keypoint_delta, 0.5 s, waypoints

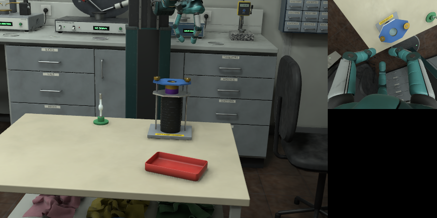R 102 222 1594, 0 100 0, -47 0 88, 36, tips 0 -27 153, 23 13 152, -23 13 153. Base. Camera 602, 1 30 95, 100 -3 0

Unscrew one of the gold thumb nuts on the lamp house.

R500614500498501505502501497t500499499i500500500m500500500
